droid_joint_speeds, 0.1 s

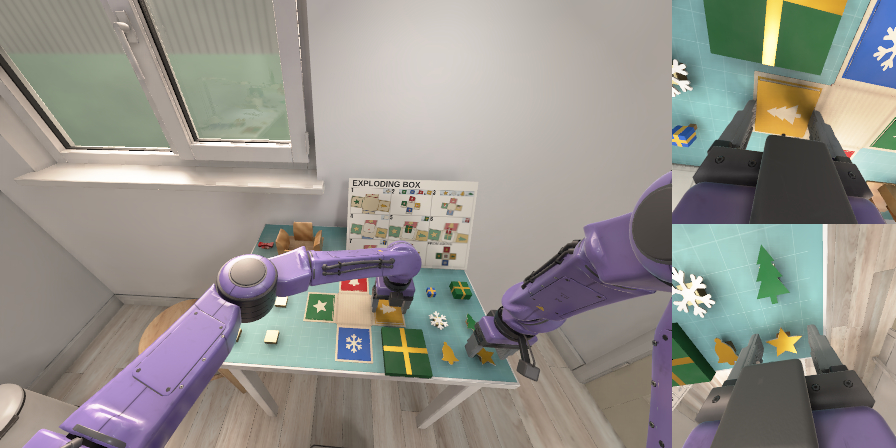R joints 144 1 -18 124 32 -27 -32, 391 -350 24, 0 0 -100, 1 -100 0, 65. L joints 88 -9 77 60 -58 -93 -83, 498 -123 16, 0 0 -100, -2 100 0, 76. Torso joints 668. Base. Camera 136 5 624, 77 6 -64, 7 -100 0

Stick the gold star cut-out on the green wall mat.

[-0.03, 0.02, -0.01, -0.04, 0.00, -0.01, 0.00, 0.49, 0.04, -0.02, 0.01, -0.02, 0.06, -0.05, 0.01, 0.04, 0.000, 0.000, 0.000, 0.00]
